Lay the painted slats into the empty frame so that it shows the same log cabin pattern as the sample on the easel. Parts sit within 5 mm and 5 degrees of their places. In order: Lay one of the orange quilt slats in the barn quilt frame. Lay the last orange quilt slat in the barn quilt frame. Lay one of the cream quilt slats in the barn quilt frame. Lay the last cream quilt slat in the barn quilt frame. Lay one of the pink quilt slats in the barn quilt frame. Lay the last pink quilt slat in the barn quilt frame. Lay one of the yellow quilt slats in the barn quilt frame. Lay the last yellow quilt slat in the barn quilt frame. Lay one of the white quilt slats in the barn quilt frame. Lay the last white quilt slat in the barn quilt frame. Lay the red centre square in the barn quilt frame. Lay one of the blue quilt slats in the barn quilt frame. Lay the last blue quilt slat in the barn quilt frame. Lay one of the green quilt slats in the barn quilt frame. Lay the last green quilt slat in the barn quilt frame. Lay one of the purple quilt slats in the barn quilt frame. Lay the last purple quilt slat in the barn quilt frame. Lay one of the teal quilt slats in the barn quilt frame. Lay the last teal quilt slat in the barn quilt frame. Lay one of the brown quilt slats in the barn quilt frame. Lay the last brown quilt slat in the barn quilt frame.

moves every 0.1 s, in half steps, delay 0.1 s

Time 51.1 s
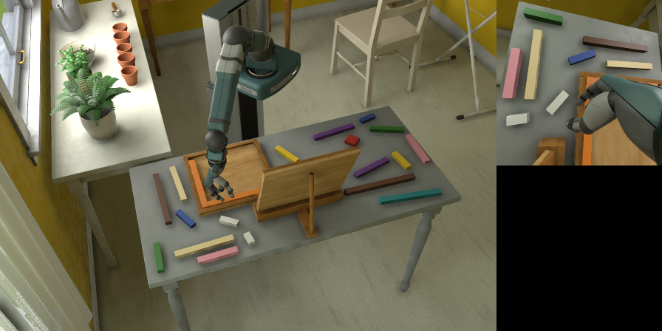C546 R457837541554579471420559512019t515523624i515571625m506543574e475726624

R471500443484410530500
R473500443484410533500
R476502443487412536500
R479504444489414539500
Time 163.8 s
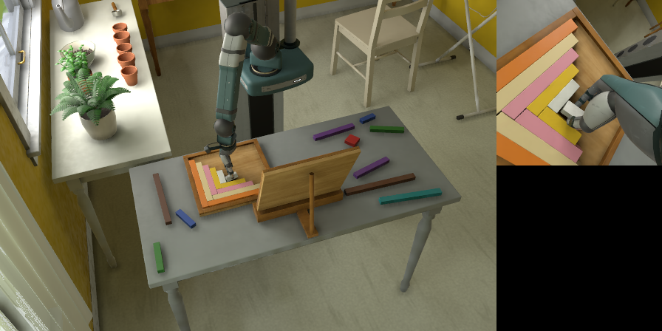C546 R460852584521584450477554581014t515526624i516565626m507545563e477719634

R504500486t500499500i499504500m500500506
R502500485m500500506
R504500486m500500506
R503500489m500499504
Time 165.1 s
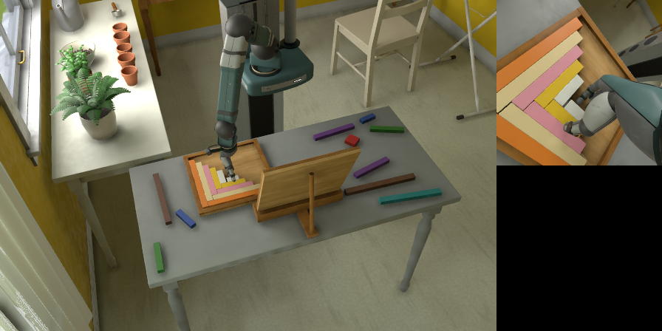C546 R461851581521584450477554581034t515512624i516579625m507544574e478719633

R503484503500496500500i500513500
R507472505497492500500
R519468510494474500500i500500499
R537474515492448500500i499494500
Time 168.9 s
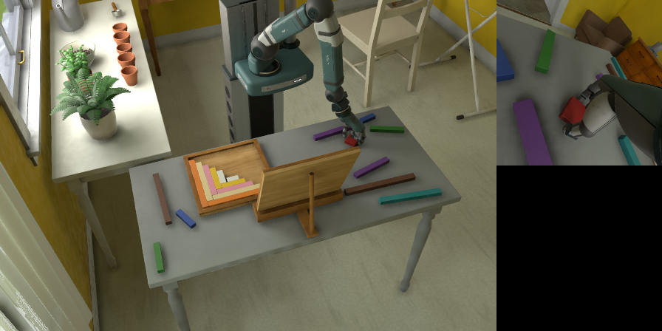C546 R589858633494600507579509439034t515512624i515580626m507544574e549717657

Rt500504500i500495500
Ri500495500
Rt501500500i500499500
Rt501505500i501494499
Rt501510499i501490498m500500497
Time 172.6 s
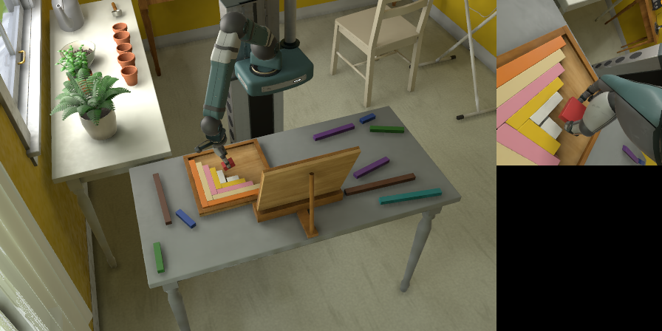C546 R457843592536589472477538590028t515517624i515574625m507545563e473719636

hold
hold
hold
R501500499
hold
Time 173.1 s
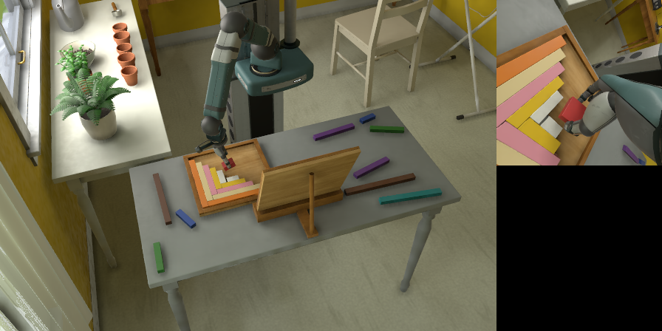C546 R457843592536589472477538590028t515517624i515574625m507545563e474719636

hold
hold
R499512501t501511499i501488498
R500526503500502500500t501510499i501490499
R500536500t501509499i501491499
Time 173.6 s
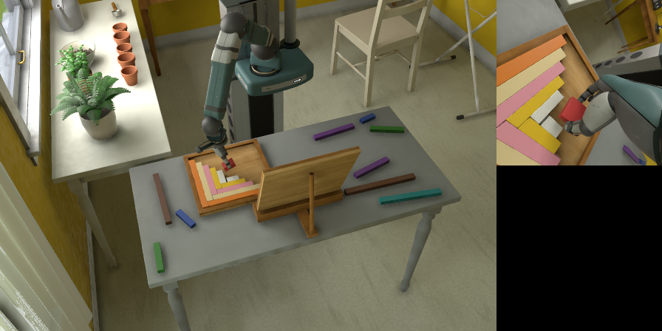C546 R457845592536589472477538590028t515516624i515574625m507545563e473720635

R500538500t501508499i501492499
R499526499
R497512497t501507499i501492499
R499504499499502501500i501493499m500500501
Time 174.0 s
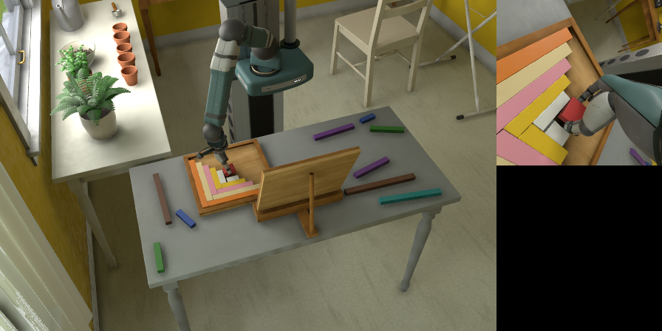C546 R457852592535589472477538590028t515516624i515575626m507545563e472724632

Rt500507499
R500500500500500500500
Rm500500501
Rt500505499i500495499
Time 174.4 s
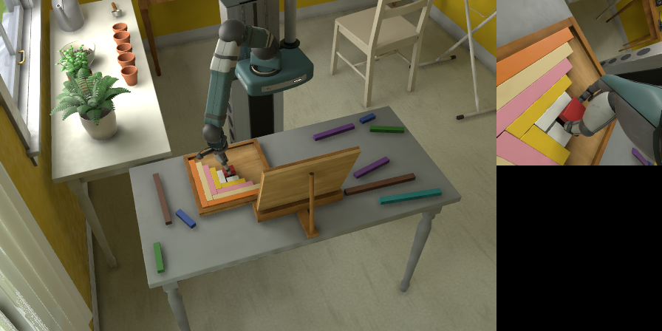C546 R457852591535589471478538590029t515516624i515574626m507545564e472724632

R500498500500498500500t500502500i500498500
R500498500499496499500t500499500i500501500m500500499
R500498500t500497500i500503500
R500498500500498500500t500495500i500505500
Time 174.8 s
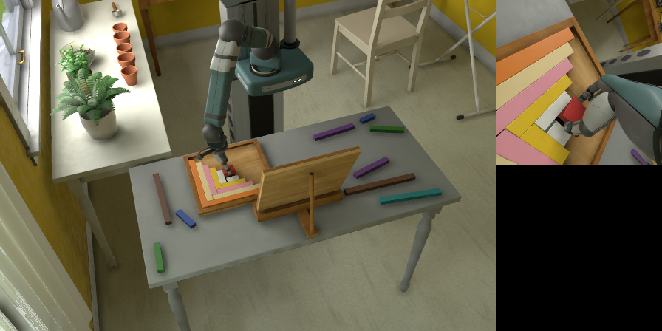C546 R457852591535589471477538589030t515515624i515575626m507545564e472724632

R502498496t500493500i500509500m500499505
R502500490t500497500i500506500m500498507
R502500487m500498508
R504502486m500500506
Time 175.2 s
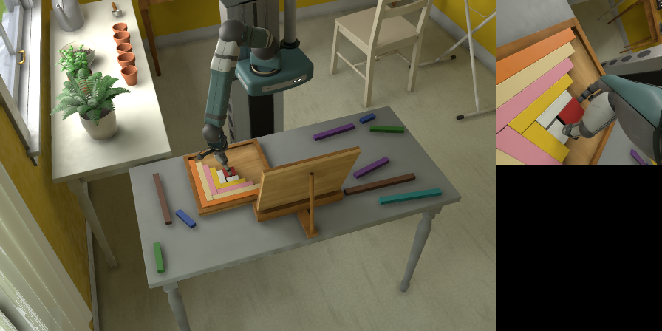C546 R457851590536589472476538589039t514509624i515583626m507543569e472724631

R502502487
R502502490500500500500m499501503
hold
Ri500499499
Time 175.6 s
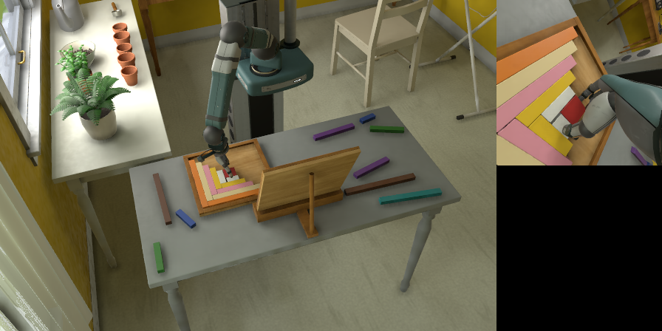C546 R458851588535589472476538589039t515510624i515584626m507543573e473725630

R496500504
R495496507i500498499
R497486505i500499500
R498476504
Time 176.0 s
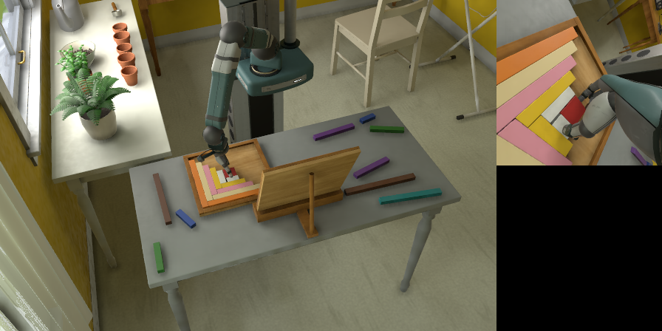C546 R458851588536589472476538589038t515510624i515583625m506544574e473724631

R499470501i500500501
R500468500
R500480500
hold
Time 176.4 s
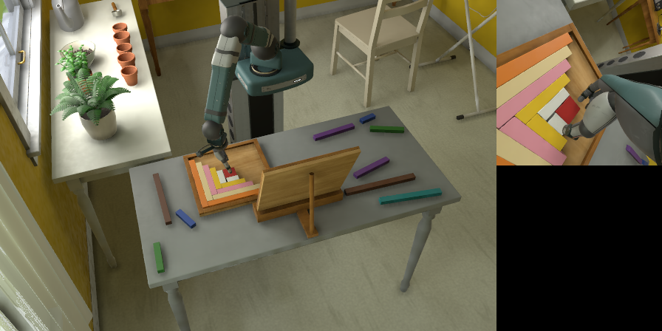C546 R458845589536589472476538589038t515510624i515583625m506544574e474721634

R500500500
hold
R504500502t500506500i500494500
R521500511494490500500t500502500i500499500
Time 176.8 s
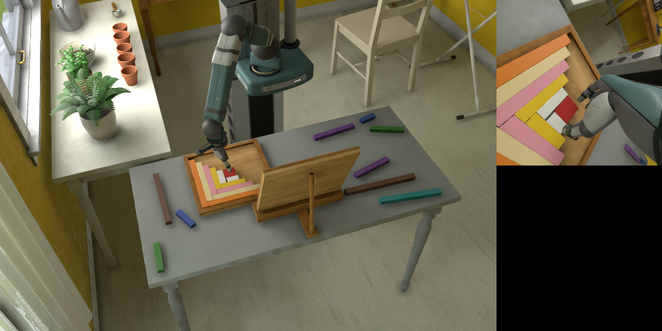C546 R458844589536589472476538589038t515510624i515583626m506544574e474720634

R543498524490476498500t501506500i501494500m500500499
R576496537485458495500i500495500m501500500
R602498548480442496500t500504500
R613498549480434496500t500504500i500495500
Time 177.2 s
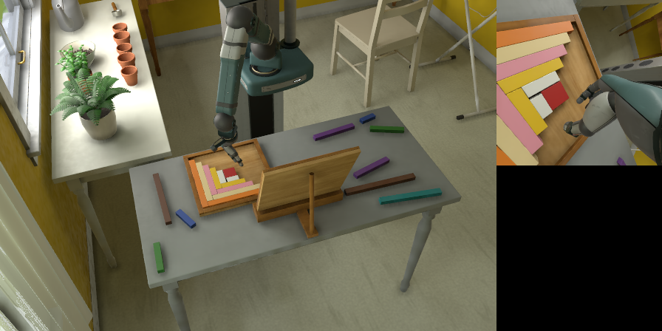C546 R471844595544586473456546577029t515516624i515576626m506544574e479715638

R614498546482430495500t500504500
R614500543485426495500t500504500
R615500542488426495500t500499500i500498500
R615500542488424495500t500504500i500493499m499500499
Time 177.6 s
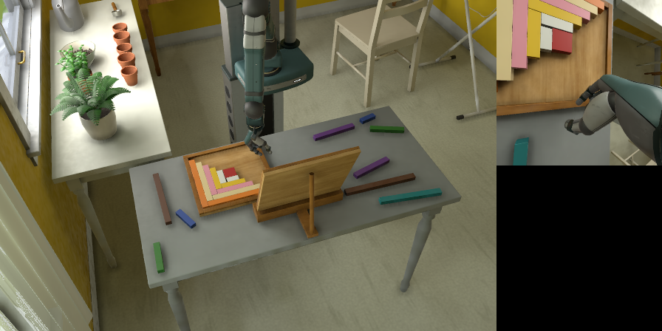C546 R501844607558581494424557531023t515520624i515572626m507544574e496706645

R615502542488422495500t500502500i500499500m499500500
R615502542488420495500t500505499i500496499
R615502542486420496500t500501500i500503500m500500501
R617504543485420495500
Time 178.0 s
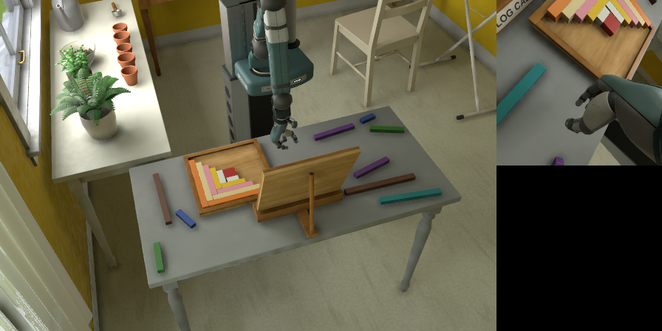C546 R524844616558580518422560484018t515523624i516569625m506544574e507704649

R619504546485420495500
R622504549485422495500
R622504552483424493500
R623504557481426490500
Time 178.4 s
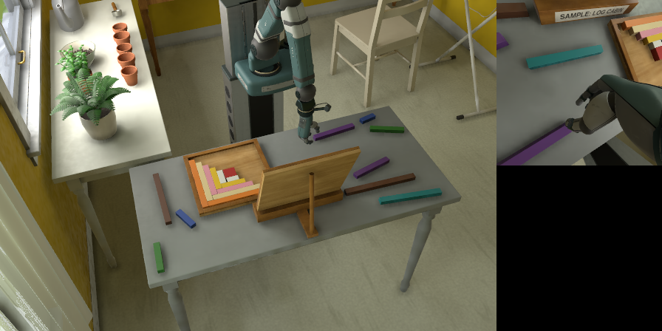C546 R553845630540581542454558432020t515522624i516571625m506544575e524704656

R625502562478430487500
R625502568478434485500
R623504572476436482500
R620504575476440479500
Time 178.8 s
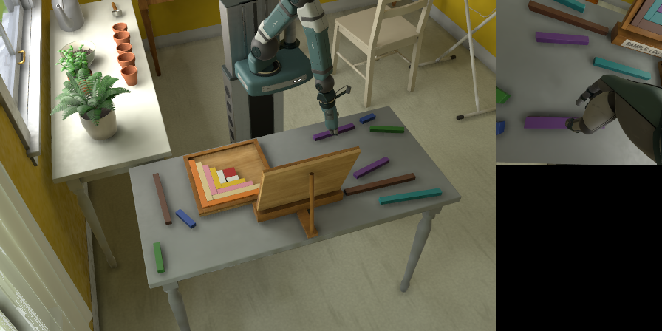C546 R575846641527585546496548413020t515522624i516571625m506544575e534705661

R619502579475444474500
R614500583476450470500
R609500583476454467500
R589502570482464471500
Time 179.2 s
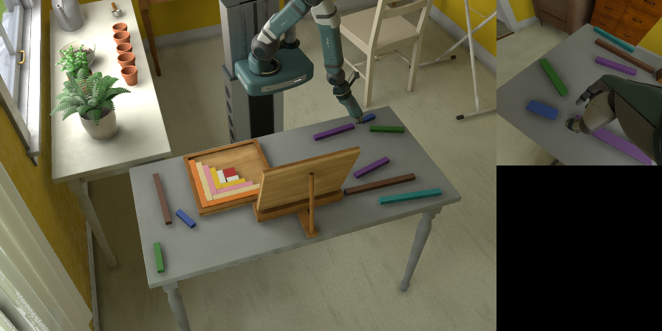C546 R599847657525588540541528413020t515522624i516571625m506544575e546709670

R566504553487476477500
R538512530494488487500
R513524512
R504536504500500497500
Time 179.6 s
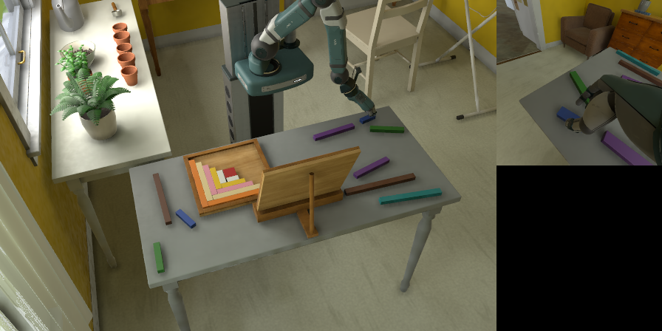C546 R610849666531588537557514419020t515522624i516571625m506544575e556715674

R501542501
R500536500
R500528500
R500516500
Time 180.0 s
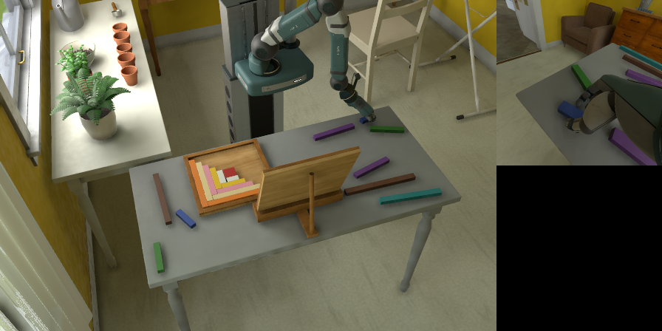C546 R611857667531587537557514419020t515522624i516571625m506544575e562722673

hold
hold
R497500500t500505500i500496500
R496500501
hold
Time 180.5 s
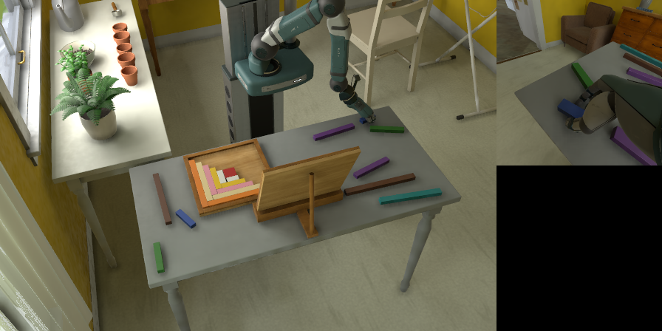C546 R610858667532587537557514419016t515525624i516569625m506544574e562722673

Rt500504500i500496500
Rt499504500
Ri499496500
Rt500499500i499500500
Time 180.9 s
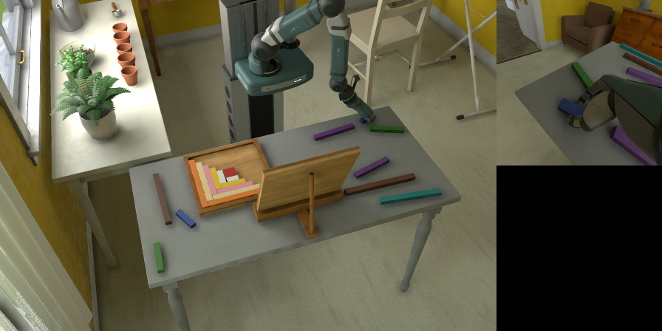C546 R610858667531587537557514419011t515528624i516566625m506544574e562722673

Rt500504499i500496499m500500499
Rt501509497i501491497m500500497
Rt501513496i502488496
R500494500i502489497m500500497
R499486499i502489497m500500497
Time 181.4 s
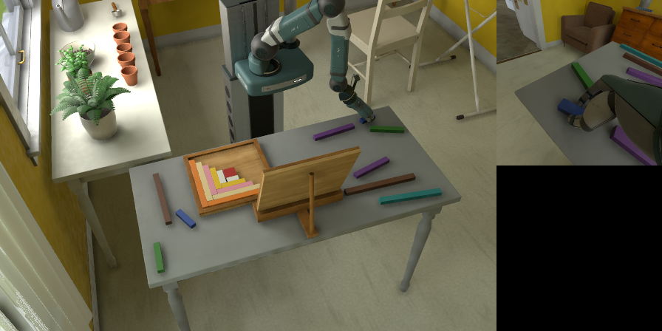C546 R610858667531587537557514419009t515530624i515564625m506544572e562722673

R496472498501502501500t501511497m500500497
R493460495503504503500m500500497
R476454482509514508500m500500497
R454452463515526514500
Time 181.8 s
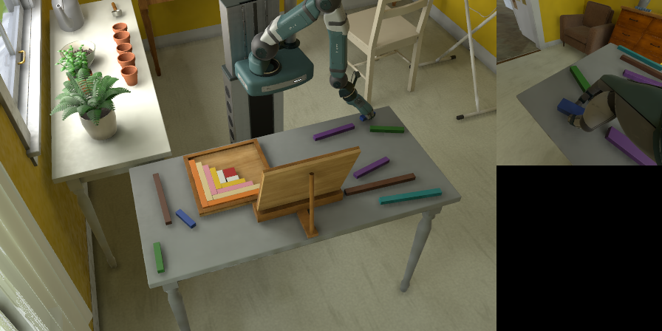C546 R609852666531587538556515418008t515531624i516565625m506544569e558717674

R431460441523542523500m500500497
R411470427530554527500
R395478422531562529500m500500497
R388484423531566529500
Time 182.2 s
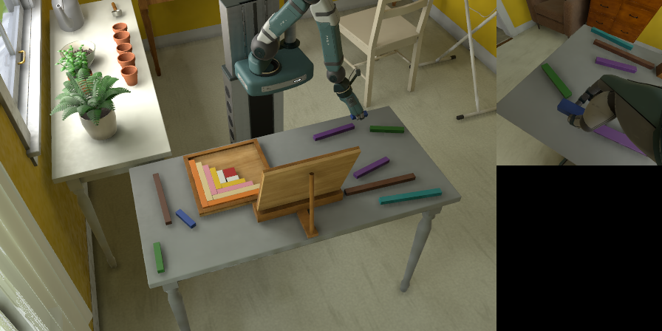C546 R595843655531585543526536410009t515531624i516565625m506544566e543706671

R384488424530568527500
R379488428530570524500m500501499
R373490433527570521500
R370492439524570518500
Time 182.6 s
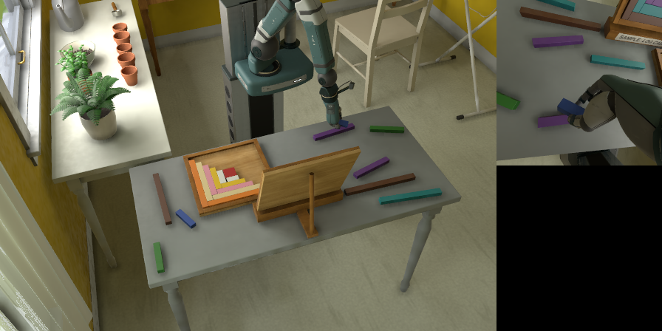C546 R571840640537581544472556422009t515531624i516565625m506544564e530701666

R370492447523572517500
R370494453523574514500
R372496459521574511500
R375496465516576509500
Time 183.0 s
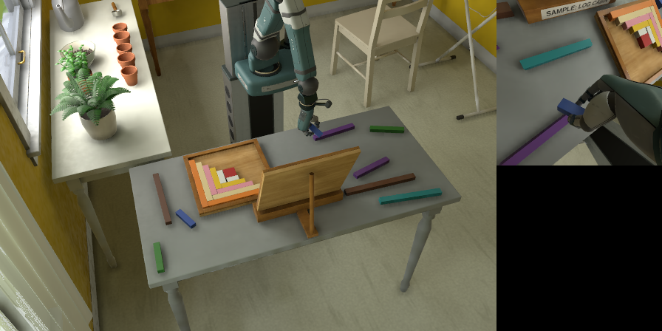C546 R540838627551580533428560466009t515531624i516565625m506545563e514700658

R377498467512576508500
R383500471511576506500
R384502472508578506500
R384504472505578506500
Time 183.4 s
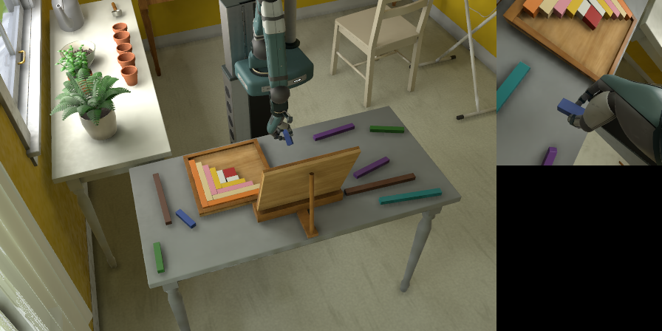C546 R515837619559580512419558511009t515531624i516565625m506545563e503700655

R386504471503576506500
R388506471501574507500
R387508469498572507500
R387510469497570508500
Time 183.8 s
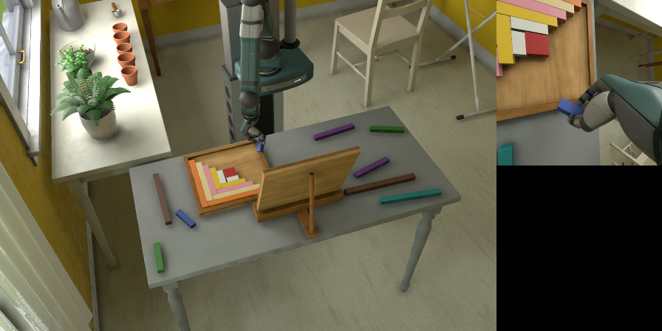C546 R484838611551583477440554559009t515531624i516565625m506545563e487703652

R387512467494568508500
R391514465492564509500
R410512471492554509500
R433508479493538507500
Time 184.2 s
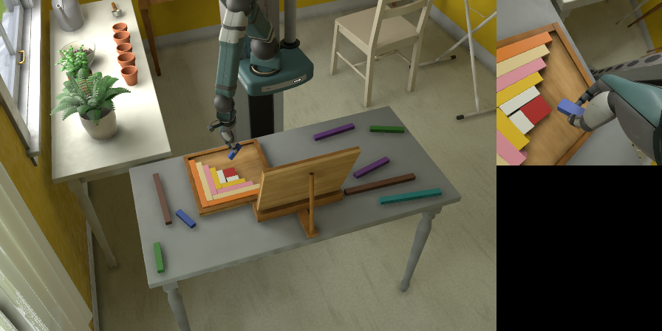C546 R461840605532584456468553578009t515531624i516565625m506545563e478706650

R465504488496520504500
hold
R501502499499502501500
hold
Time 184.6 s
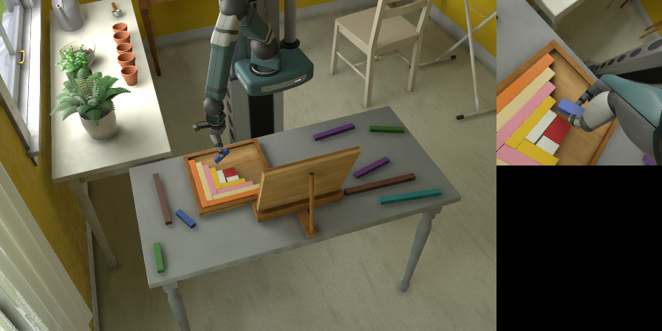C546 R451842602520583449480555581009t515531624i516565625m506545563e474708649

R500500500
Rt502509498
R501510499t502508499i501491498
R504520499t502507499i501492498
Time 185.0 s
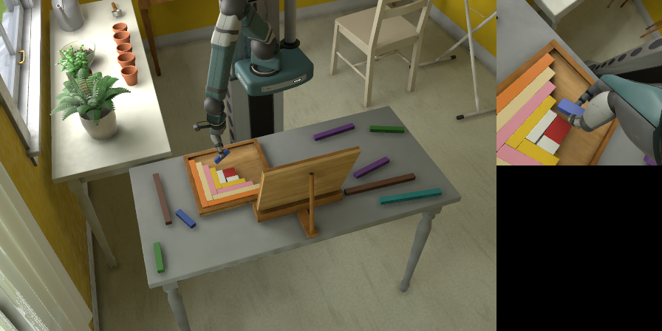C546 R451842602520583448480555581009t515530624i516564625m506545563e474708649

R503532497t501506499i500493499
R503540497i500494498
R504536496t500505499
R505530493500502500500
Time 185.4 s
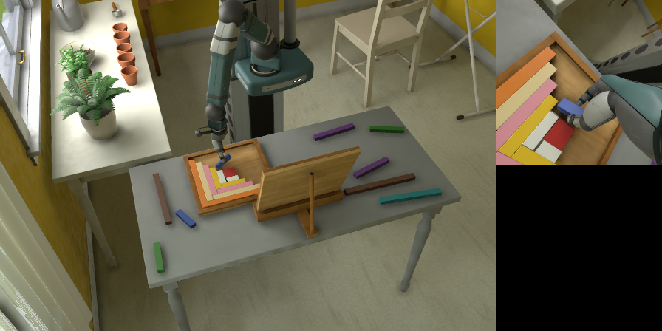C546 R452849601520583448480555581010t516530624i515565625m506545563e472712644

R500518494i501495499
R499506496m500500501
hold
R500500500
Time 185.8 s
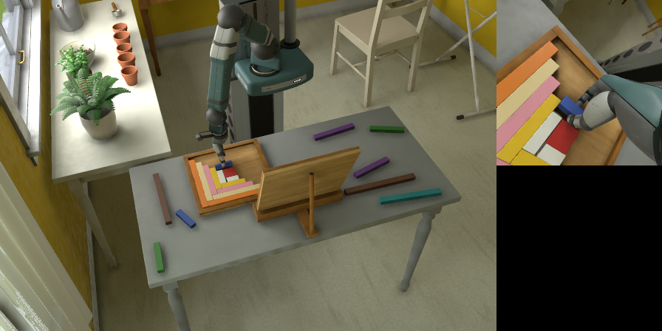C546 R452853600520583448481555581010t516530624i515565625m506545563e471715641

hold
Rt500504499m500500501
Rt500503499i501496499
R500498500500498500500t500501500i500499500
R500496500500494500500t500499500i500501500m500500499
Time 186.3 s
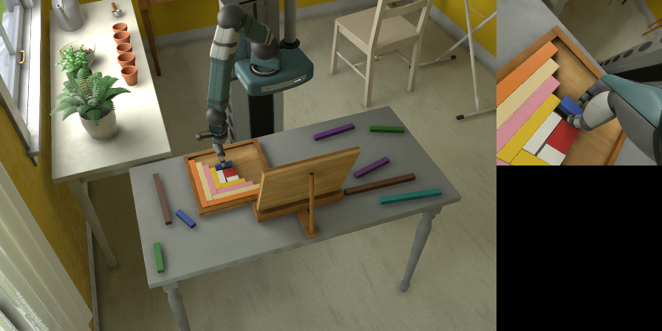C546 R452853600520583448481555581010t516529624i516565625m506545564e471715641

R500496500500494500500t500497500i500503500m500500499
R500498500500494500500t500495500i500505500
R502500496
R503500489t500496500i500502500m500499503
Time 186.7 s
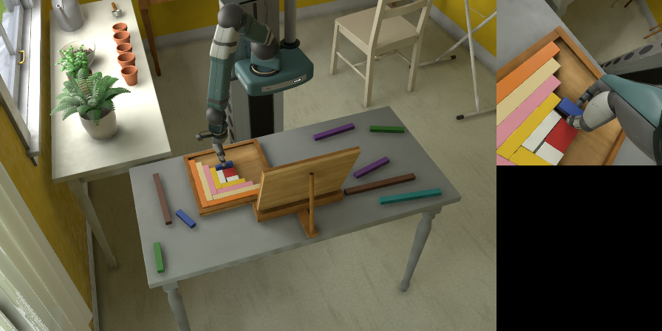C546 R452852600522583449478555580014t516527624i516567625m506545564e471714642

R504500486i500501500m500500506
R504500486m500499507
R502500487m500500506
R502500490
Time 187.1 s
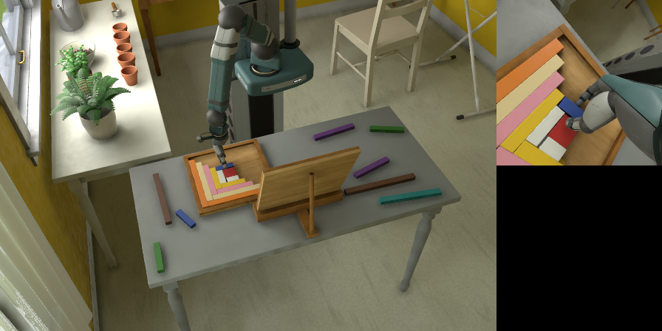C546 R453852597522583449477555580019t515523624i516570625m506544570e472715640

hold
R500500497
hold
hold
R498498504t500499500
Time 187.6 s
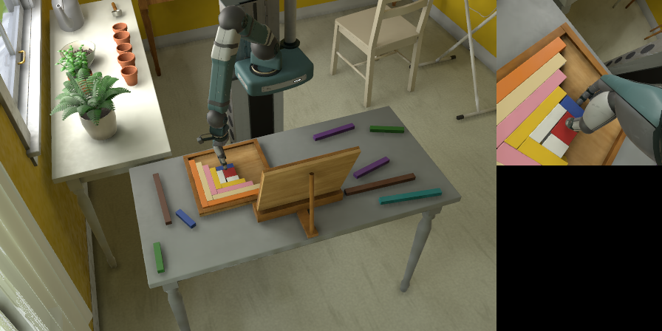C546 R453852596522583449477555580019t515523624i515571625m506544572e472716640

R498496507500502500500m500500501
R498492504i499499500m500500502
R499484501
R500470500500498500500i500501500
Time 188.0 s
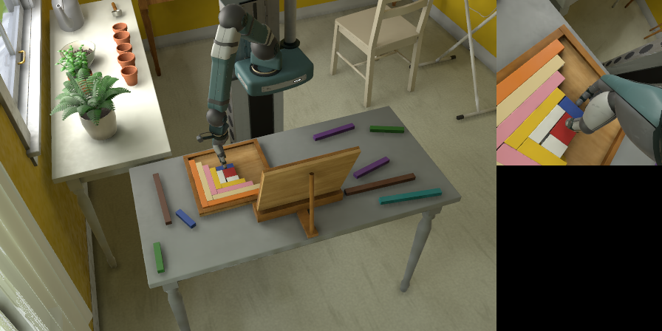C546 R453850597522583449478555581020t515522624i515571625m506544573e472715641

R499458496499492501500
R494450481493472501500
R489452464486450505500
R486470451481430509500
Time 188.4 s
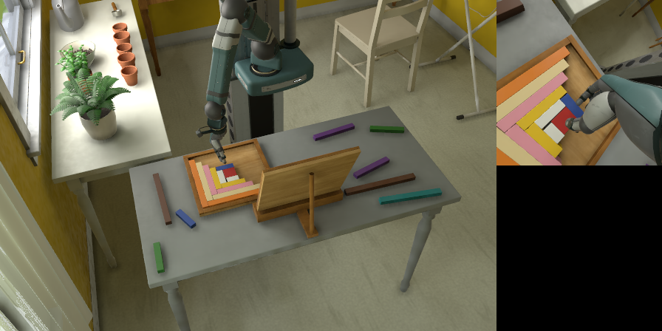C546 R452841594529581449466558574020t515522624i515572625m506544574e475710646

R484488440479414513500
R484498434481408517500
R485502433482408522500
R488504433484408525500
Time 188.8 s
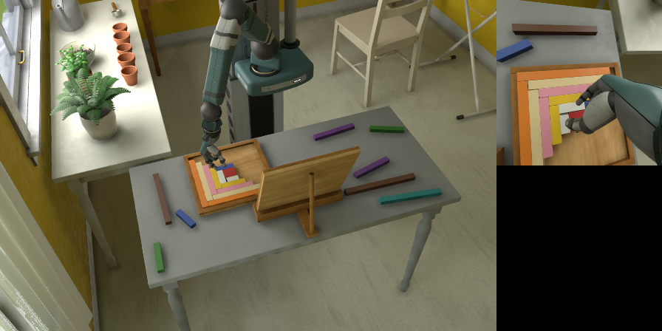C546 R450838581549579464425559528020t515522624i515572625m506544574e474711645

R490506434486408529500
R492510434488410532500
R495514435488412535500
R498520435489412539500
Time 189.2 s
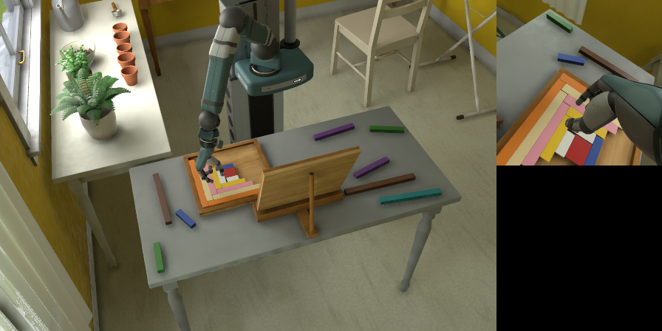C546 R447841566544590494418537457020t515522624i515572625m506544574e473717638

R499524439492416539500
R500524449494430535500
R502522463496448528500
R504514480496472517500
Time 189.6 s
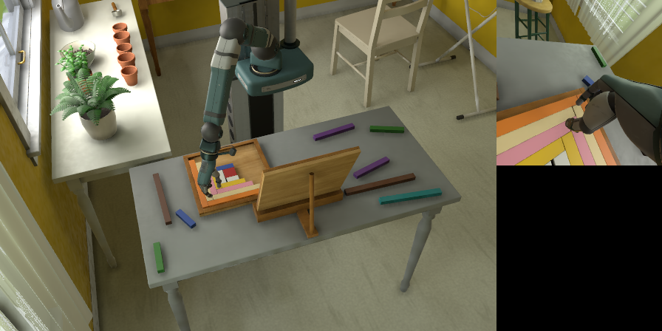C546 R446846556518598508445516418020t515522624i515572625m506544574e473724631

hold
hold
R500500500
B501500499
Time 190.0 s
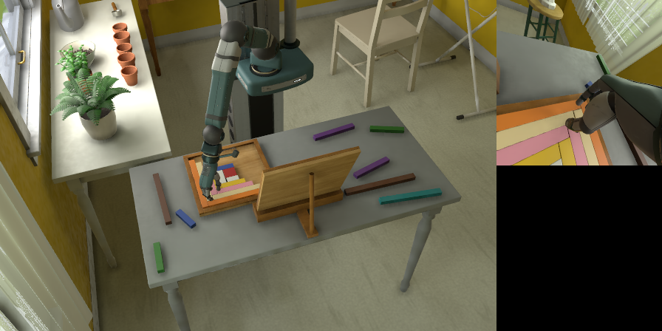C546 R446846555515599507448514416020t515522624i515572625m506544574e473724631

B509500492
B522500478
B537498458
R497504497 B548497442
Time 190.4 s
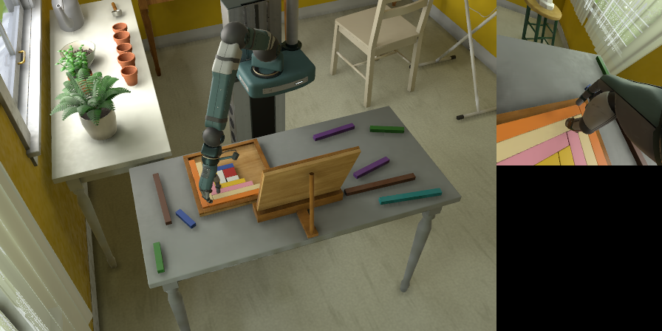C546 R442846549515599506444514419020t515522624i515572625m506544574e473724623

B554496439
B554496440
B550496446
B540497457
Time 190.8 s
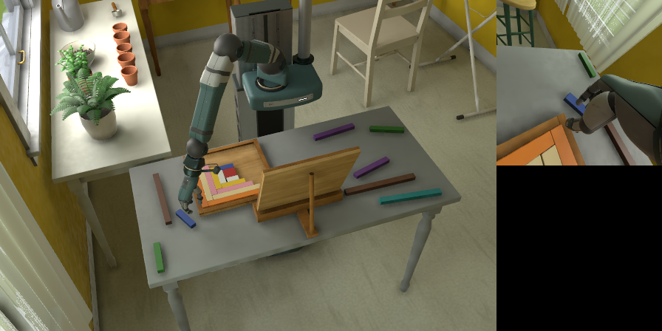C546 R424847538516599504431514429020t515522624i515572625m506544574e466725606

B526497471
R503498503
R503496503
hold
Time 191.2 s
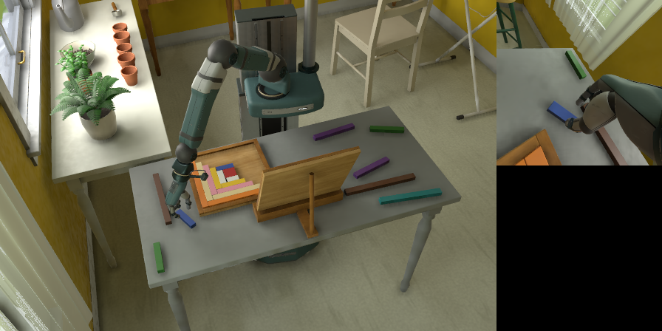C546 R418846536517599503427514433020t515522624i515572625m506544574e464724602

hold
hold
R500500500
hold
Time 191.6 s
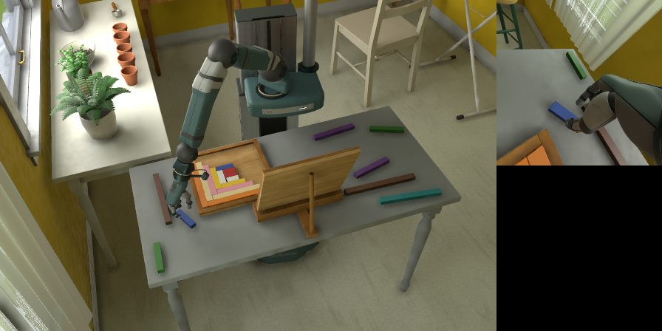C546 R418846536517599503428514433020t515522624i515572625m506544574e464724602

hold
hold
R500502500 B500500500
R499510501
R497522505
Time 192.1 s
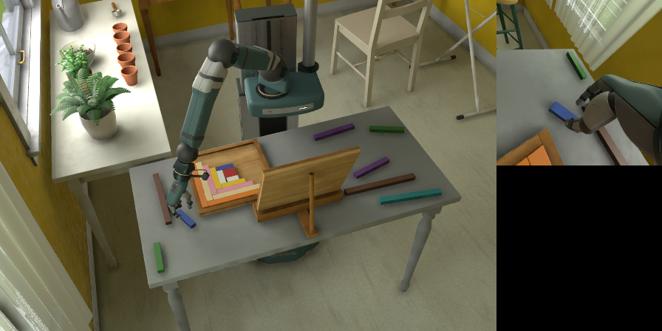C546 R419847535517599503428514432020t515522624i515572625m506544574e464725602

R497536505
R498542504
R497538503
R499526501
